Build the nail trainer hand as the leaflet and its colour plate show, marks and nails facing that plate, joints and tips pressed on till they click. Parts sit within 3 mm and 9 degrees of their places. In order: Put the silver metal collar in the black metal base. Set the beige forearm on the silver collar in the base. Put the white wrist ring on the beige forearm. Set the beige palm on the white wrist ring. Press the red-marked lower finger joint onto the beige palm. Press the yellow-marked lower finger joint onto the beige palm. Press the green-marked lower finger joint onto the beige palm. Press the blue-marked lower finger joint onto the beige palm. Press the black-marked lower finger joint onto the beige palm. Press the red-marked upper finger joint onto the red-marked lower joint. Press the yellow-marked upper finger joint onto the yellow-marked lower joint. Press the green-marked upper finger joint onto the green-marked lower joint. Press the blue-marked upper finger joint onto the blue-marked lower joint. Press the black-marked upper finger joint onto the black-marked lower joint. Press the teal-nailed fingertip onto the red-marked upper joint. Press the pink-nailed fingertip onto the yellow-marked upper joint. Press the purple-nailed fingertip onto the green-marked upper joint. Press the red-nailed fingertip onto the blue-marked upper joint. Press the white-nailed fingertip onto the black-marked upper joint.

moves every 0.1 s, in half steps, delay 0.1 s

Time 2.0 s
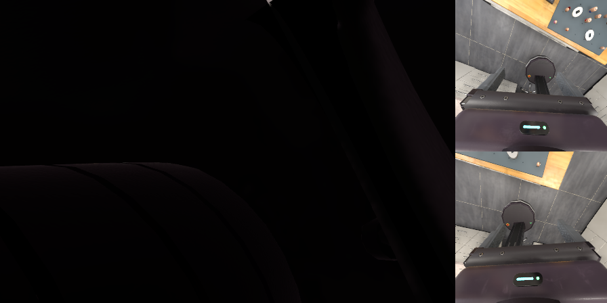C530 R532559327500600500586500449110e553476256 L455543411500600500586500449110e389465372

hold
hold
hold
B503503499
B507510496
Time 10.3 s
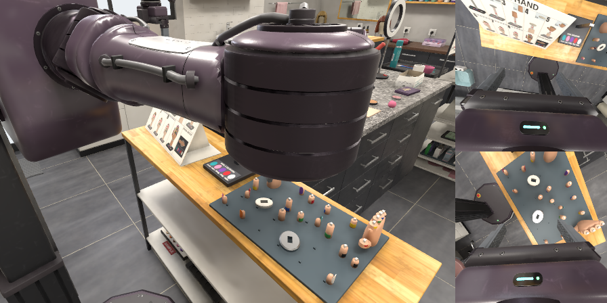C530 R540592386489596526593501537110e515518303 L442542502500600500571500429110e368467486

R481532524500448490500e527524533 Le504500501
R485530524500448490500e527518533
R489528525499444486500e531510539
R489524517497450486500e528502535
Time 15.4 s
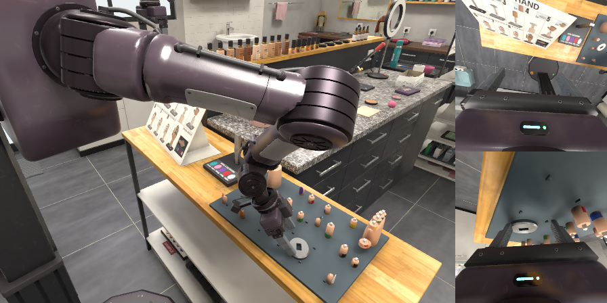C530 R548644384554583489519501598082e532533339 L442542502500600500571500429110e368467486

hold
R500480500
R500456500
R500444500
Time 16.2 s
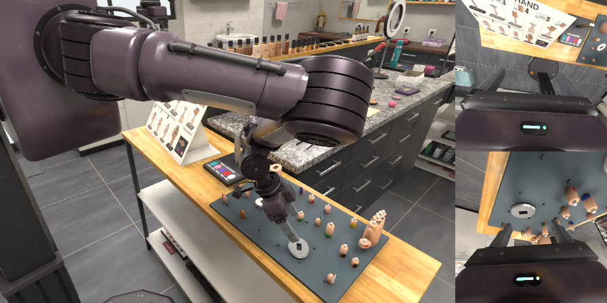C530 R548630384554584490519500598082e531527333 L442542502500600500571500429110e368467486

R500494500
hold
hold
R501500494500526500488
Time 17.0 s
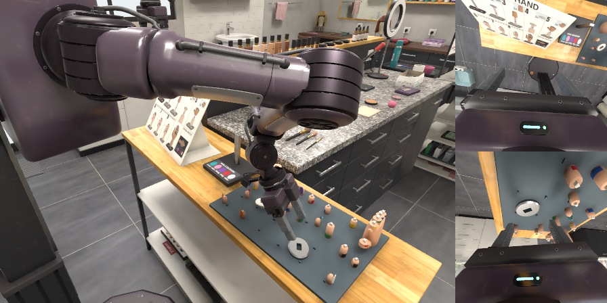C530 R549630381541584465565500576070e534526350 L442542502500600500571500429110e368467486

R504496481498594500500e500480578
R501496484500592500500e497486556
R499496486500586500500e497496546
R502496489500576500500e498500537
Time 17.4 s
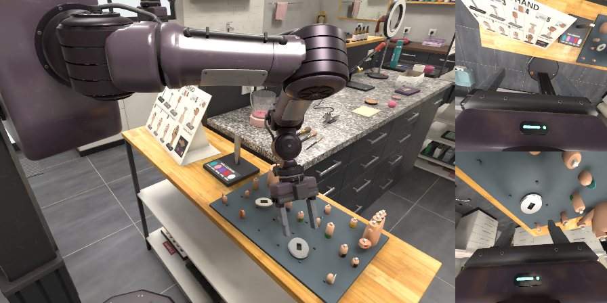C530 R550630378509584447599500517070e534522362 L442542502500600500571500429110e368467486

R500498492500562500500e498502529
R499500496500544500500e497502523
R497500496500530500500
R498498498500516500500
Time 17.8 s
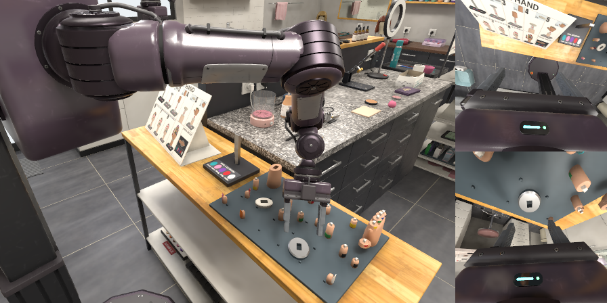C530 R551630377489584447598500480070e533522365 L442542502500600500571500429110e368467486

hold
hold
hold
hold
R497516496
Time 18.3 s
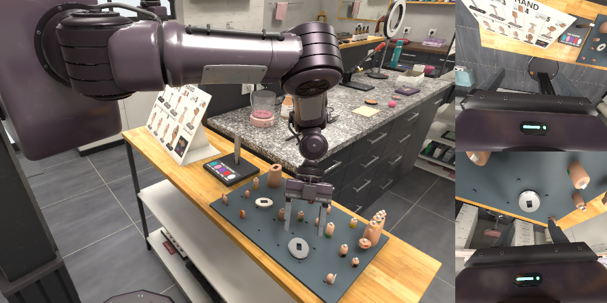C530 R551630377488584447598500478070e533522365 L442542502500600500571500429110e368467486

R495534495
R495542497
R498540500
R498536500
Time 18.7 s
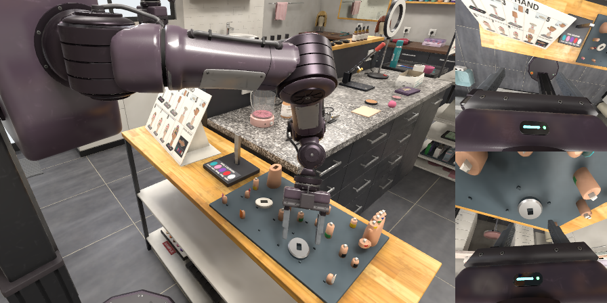C530 R550638377488584447598500478070e532528368 L442542502500600500571500429110e368467486

R498532498
R498524498
R498516498
R498508498
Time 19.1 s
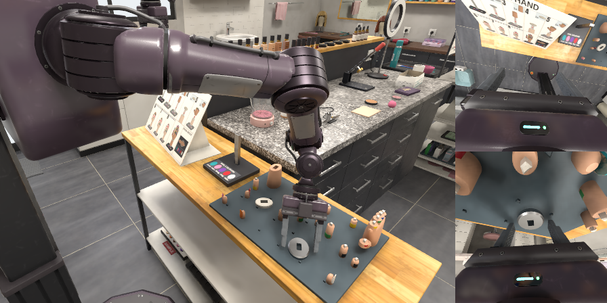C530 R550644377488584447598500478070e531532370 L442542502500600500571500429110e368467486

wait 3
R498498498500500500460
R498498498500500500460
R498498498500500500460
hold
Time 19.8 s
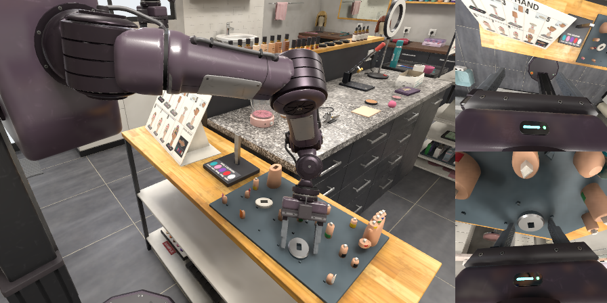C530 R550645377488584447598500478070e531533370 L442542502500600500571500429110e368467486

hold
R498498498500500500460
R498498498500500500490
R498498498500500500490
R498480498500500500490
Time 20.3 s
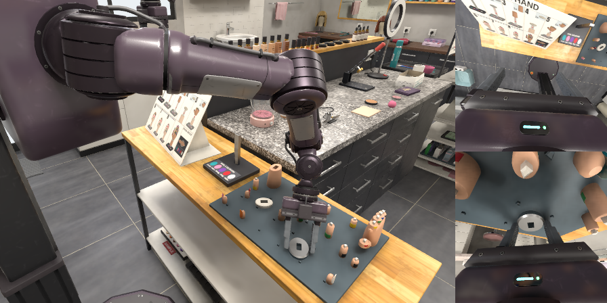C530 R550645377488584447598500478055e531533371 L442542502500600500571500429110e368467486

R498448500500498500500
R496420509500484500500e510440490
R493406524500462500500
R488418541500440500500
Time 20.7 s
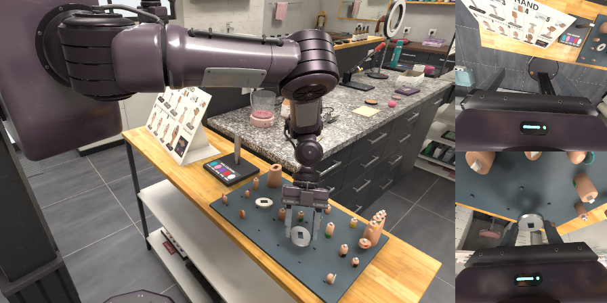C530 R550630379496584446600500492055e533521367 L442542502500600500571500429110e368467486

R485446556500420500500
R483470567500410498500
R482478571500408498500e487468544
R482478571500408500500e487466535
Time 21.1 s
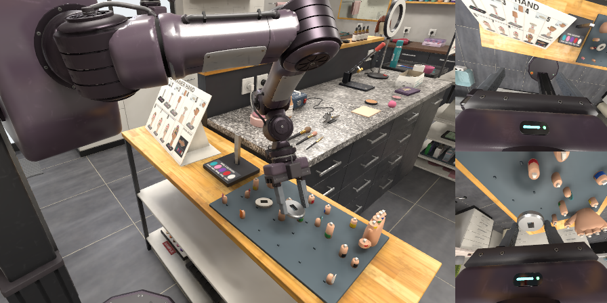C530 R547621394530584455584500555055e531512373 L442542502500600500571500429110e368467486

R481476574500408500500e487466527
R478476572500410500500e489468517
R477478574500410500500e496474499
R475478575500408502500e512504461
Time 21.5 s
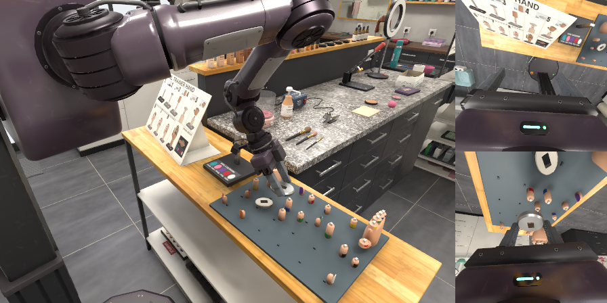C530 R542616410552584484528500596055e529505376 L442542502500600500571500429110e368467486

R473478577502408502500e525532423
R475478575502408500500e522532412
R472478573502408500500e512508422
R468476574502408500500e504486432
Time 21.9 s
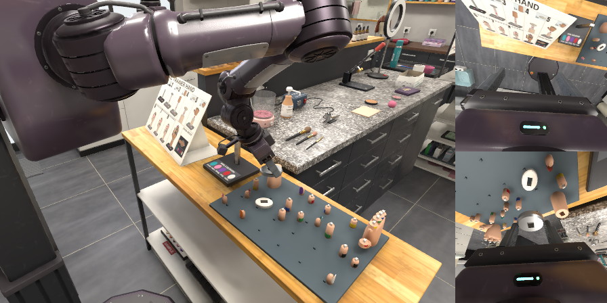C530 R537611428549584522459500591055e533509360 L442542502500600500571500429110e368467486

R465476575502408500500e500482441
R463476575502408502500e500502443
R460476574500406502500e503534444
R462474571502406502500e502534471
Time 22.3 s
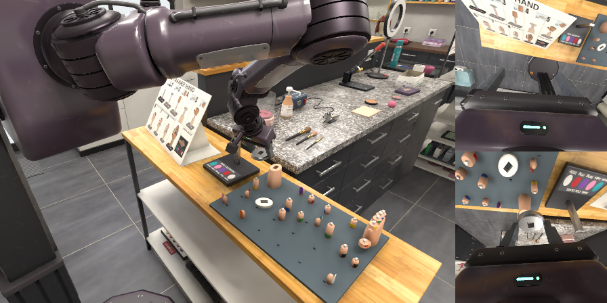C530 R528606444524584548410501543055e534510348 L442542502500600500571500429110e368467486

R463476567502408502500e502510508
R461476565502408502500e501494536
R460476562500408502500e499484564
R464482552500418502500e495484575
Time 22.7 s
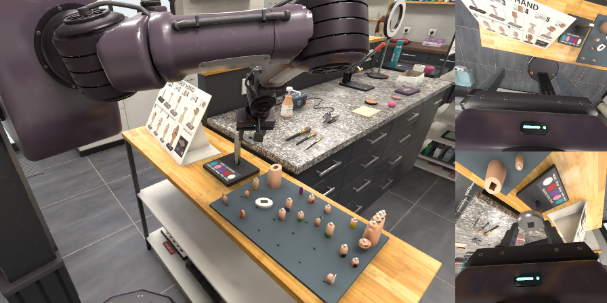C530 R520602459486584553403500474055e534509355 L442542502500600500571500429110e368467486

R471486545500432502500
R478500529500450500500
R487516515500472500500
R495520503502490500500
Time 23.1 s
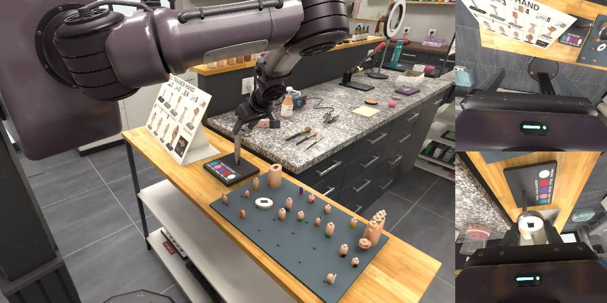C530 R516602466467584543420500439055e532508368 L442543503500600500571500429110e368467486

R498510498502498500500
hold
hold
hold
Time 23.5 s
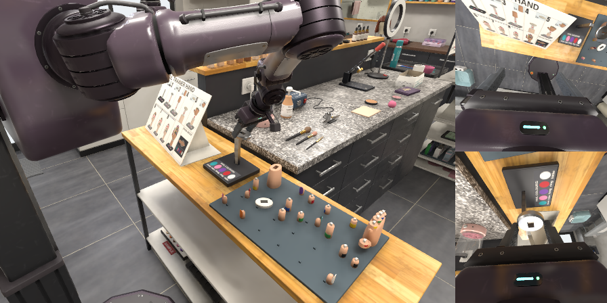C530 R515604466466584543421500439055e532509368 L442542502500600500571500429110e368467486

R495500515
R489500533
R487500544
R487502544
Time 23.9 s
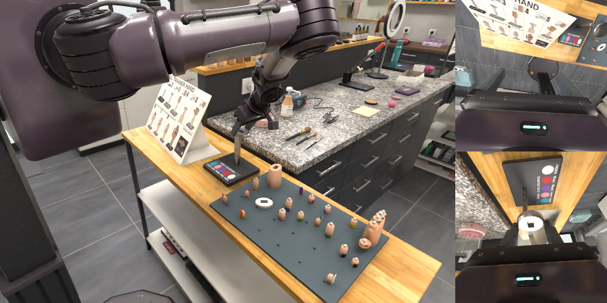C530 R514604473466584543421500439055e531510374 L442542502500600500571500429110e368467486

R487504535500502500500
R489506527
R495510515
R497514505
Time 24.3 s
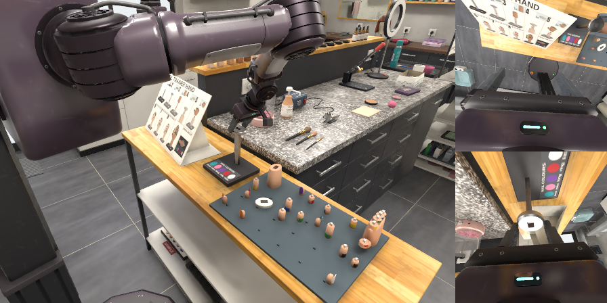C530 R512606480467584543421500439055e529512380 L442542502500600500571500429110e368467486

R500516498
R499518496
R500524498
R500532498
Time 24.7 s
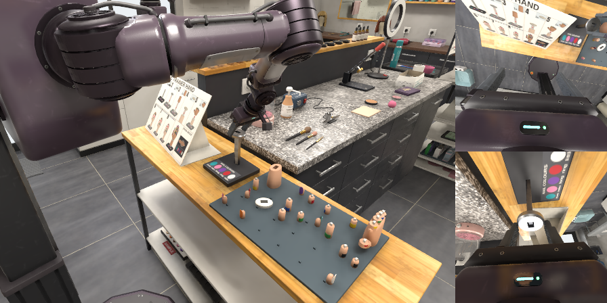C530 R512611480467584543421500439055e529515382 L442542502500600500571500429110e368467486

R499548496
R497560496
R500566498
R500566498
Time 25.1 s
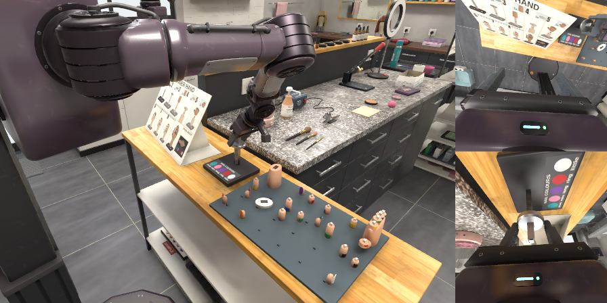C530 R512624480466584543421500439055e527523385 L442542502500600500571500429110e368467486

R499562496
R499556496
R497546496
R498536498
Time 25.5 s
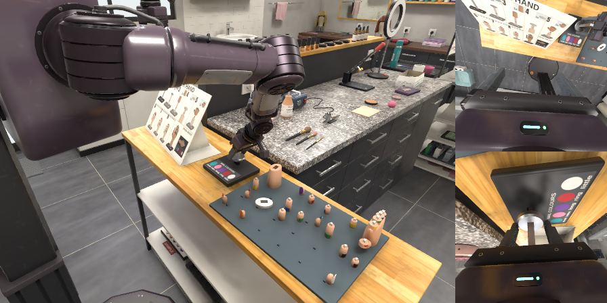C530 R512637480467584543421500439055e525531388 L442542502500600500571500429110e368467486

R500526498
R500518498
R497510496
hold
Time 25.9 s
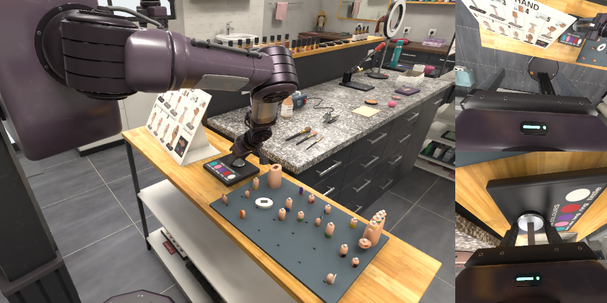C530 R512641480467584544421500439055e523534389 L442542502500600500571500429110e368467486

hold
R500498498
hold
hold
hold
R500498498500500500515
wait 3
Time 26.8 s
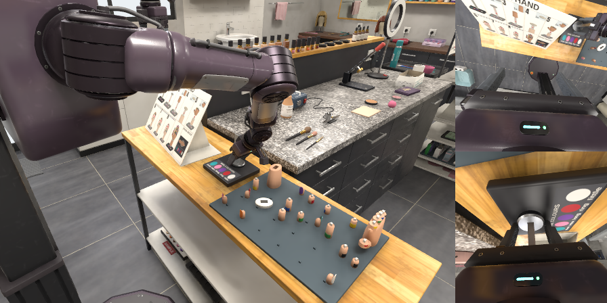C530 R512641480467584543421500439057e523534390 L442542502500600500571500429110e368467486

hold
hold
hold
R499472496
R499440496
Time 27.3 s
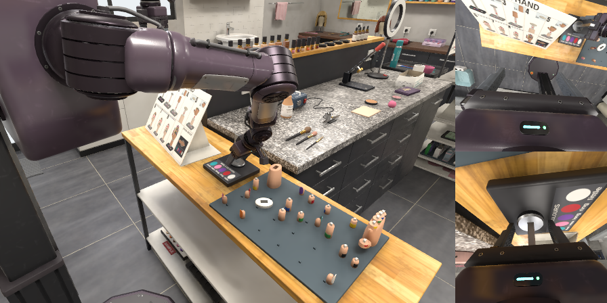C530 R512641480466584543421500439070e524533389 L442542502500600500571500429110e368467486

R500408498
R499388496
R512384487495514497500
R530400475486532493500
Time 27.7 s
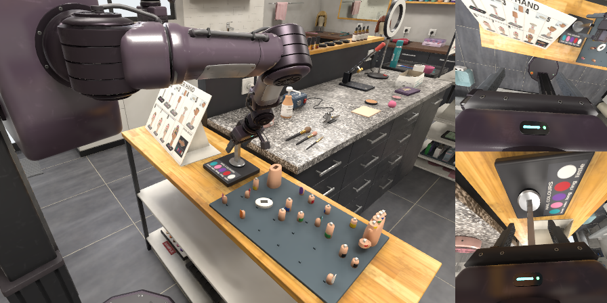C530 R512620479468584544420500441070e529518382 L442542502500600500571500429110e368467486

R551444461478554490500
R568496445469574490500
R574524435466584493500
R576528433462586496500
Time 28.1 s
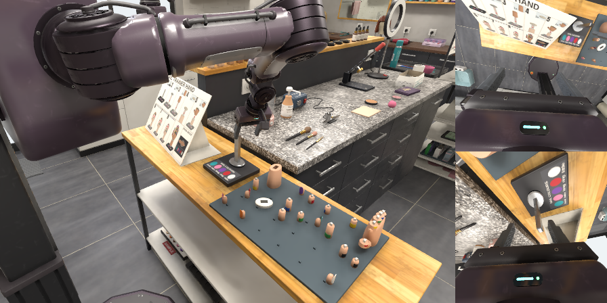C530 R524611470493593536402499483070e530512377 L442542502500600500571500429110e368467486

R572528432462584502500e489508533
R564528434465582507500e487514535
R555528440469574510500
R543528450476560511500
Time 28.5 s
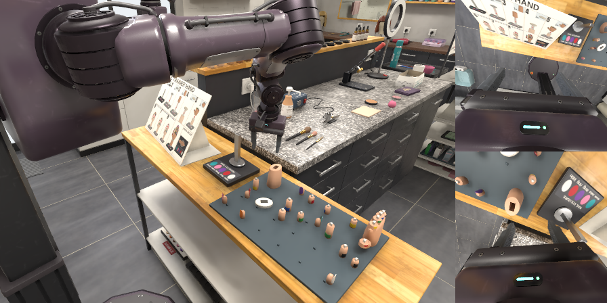C530 R540618456504599510410499544070e528515383 L442543502500600500571500429110e368467485

R528530468486540509500
R511532483495518503500
R503520493498506500500
R499506496
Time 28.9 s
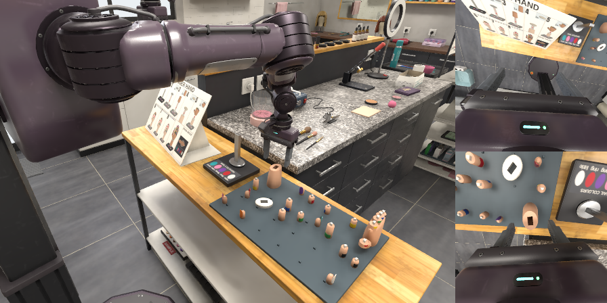C530 R545624450500600500425500566070e527520386 L442542502500600500571500429110e368467485

hold
hold
hold
hold
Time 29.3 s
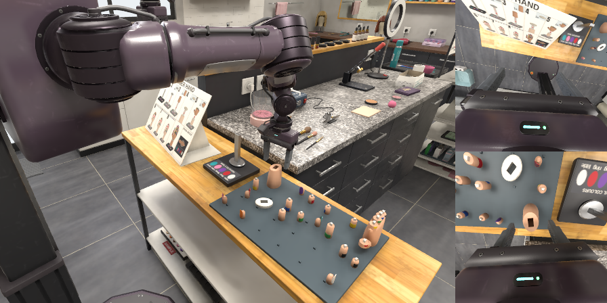C530 R545625450500600500425500566070e527520386 L442542502500600500571500429110e368467485

hold
hold
R499498496
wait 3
R500516498500498500492
R500532498500496500500
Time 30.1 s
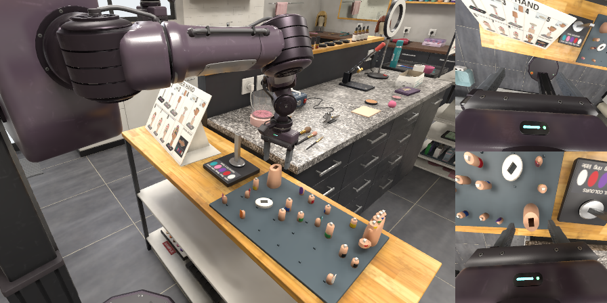C530 R545625450500600500425500566070e527521386 L442542502500600500571500429110e368467485

R499536496
R500532498
R498524498
R497516496
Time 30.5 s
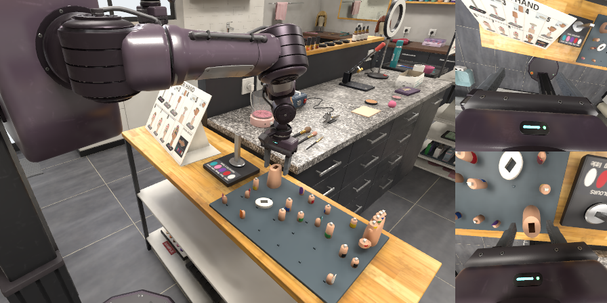C530 R545633450499600500423500564062e526526388 L442542502500600500571500429110e368467485

R499506496
hold
hold
hold
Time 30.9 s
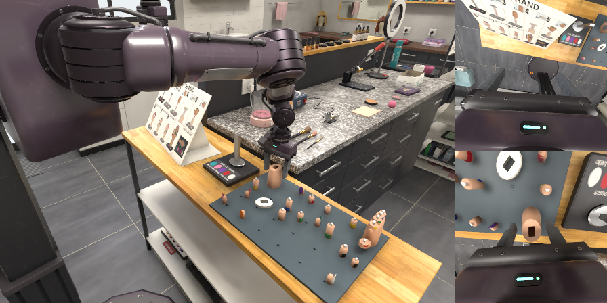C530 R545634450500600500423500564062e526526388 L442542502500600500571500429110e368467485

R500498498500500500460
R500498498500500500460
R498500498500500500460
hold
R497498496500500500460
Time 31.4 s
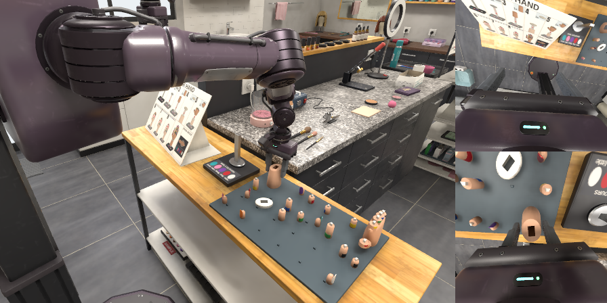C530 R545635450500600500424500564041e525527388 L442542502500600500571500429110e368467485

R499498496500500500490
R499480496502500500490
R498452498502500500490
R495422503500492500500
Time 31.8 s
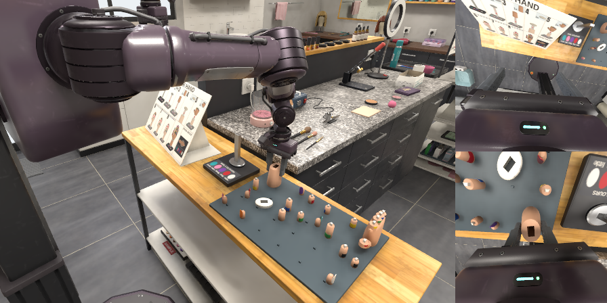C530 R545630450500600501423499564040e527524386 L442542502500600500571500429110e368467485

R484400510500478500500
R468396521500456500500
R452408535498432500500
R442422545498418500500
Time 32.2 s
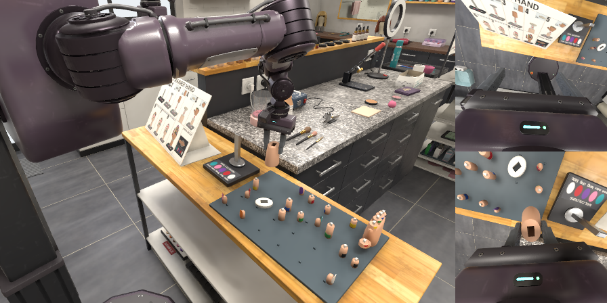C530 R539609455500600500407500536040e526510387 L442542502500600500571500429110e368467485

R441430549500412500500e465446546
R442432547500414500500e460446545
R444434544500416500500e458452542
R447444538502424500500e461462537
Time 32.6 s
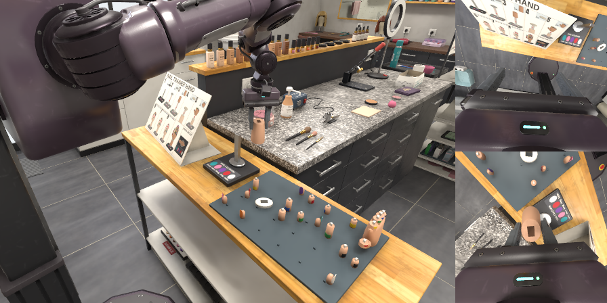C530 R526594466500600500404500471040e518498395 L442543503500600500571500429110e368467486

R457456529502436500500
R470478521500454500500
R484504512500476502500
R495516503500490502500
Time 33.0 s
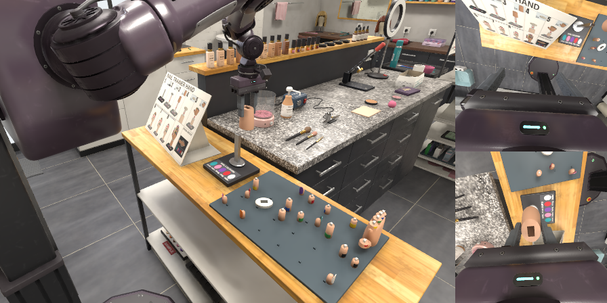C530 R519590472500600500421500439040e513494400 L441542502500600500571500429110e368467486

R500510498
hold
hold
hold
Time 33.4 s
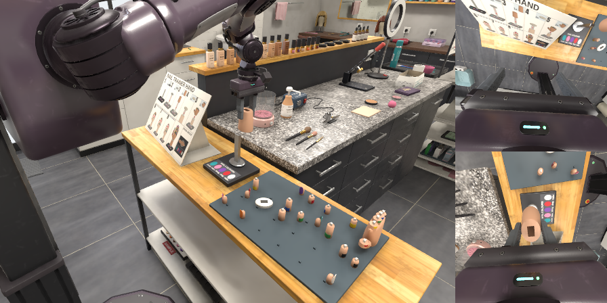C530 R519591472500600500421500438040e513495400 L442542502500600500571500429110e368467486

hold
R488506509
R476514521
R470518525
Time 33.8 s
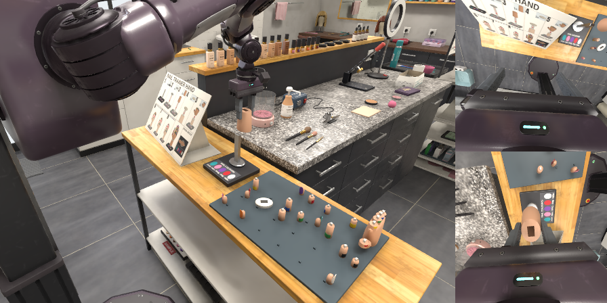C530 R517593474500600500421500438040e511497403 L442542502500600500571500429110e368467486

R473518520500498500500
R484518512
R494518501
R499518496502500500500
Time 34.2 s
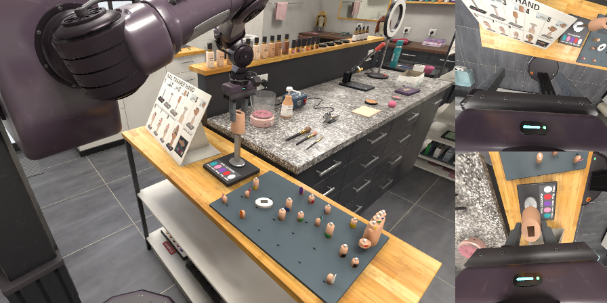C530 R513597478500600500422499438040e508500407 L442542503500600500571500429110e368467486

R501518496
R501522496
R499530496
R497544496
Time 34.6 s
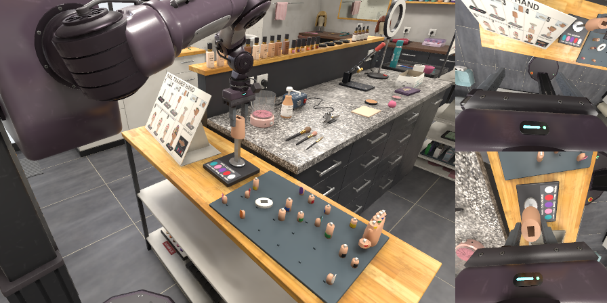C530 R513603478500600500422500438040e509503408 L442542502500600500571500429110e368467486

R497556496
R499560496
R499560496e493554514
R499556496e494554511
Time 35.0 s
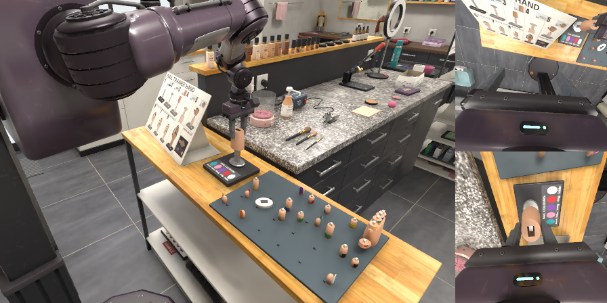C530 R513616478500600500422500438040e508512410 L442542502500600500571500429110e368467486

R499550496e492546512
R499542496e490540510
R499532496e491538508
R499524496e491530506
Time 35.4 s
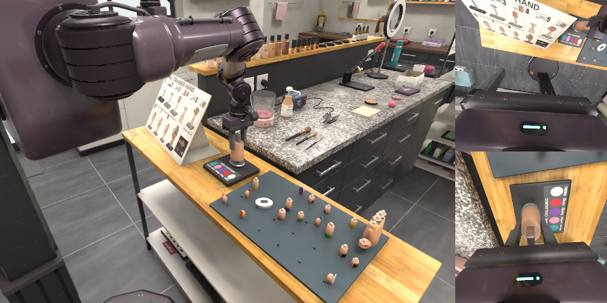C530 R513626478500600500422500438040e507521411 L442542502500600500571500429110e368467486

R499516496e491522506
R499508496
hold
hold
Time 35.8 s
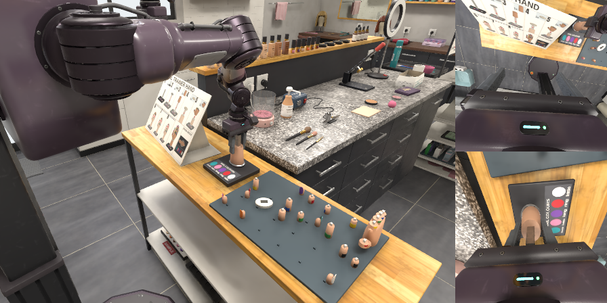C530 R513629478500600500422500437040e507523411 L442542502500600500571500429110e368467486

hold
R499500496500500500516
hold
hold
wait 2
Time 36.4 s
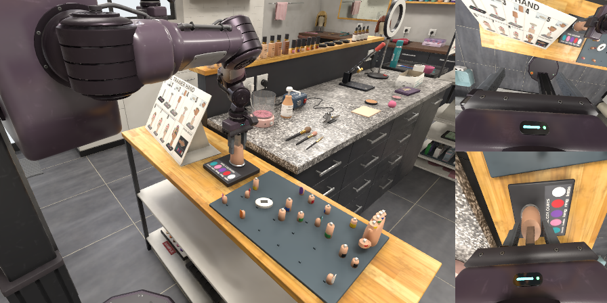C530 R513629478500600500422500437056e507523411 L442542502500600500571500429110e368467486

R501498496
R501480496
R501446496
R501420487500510500500
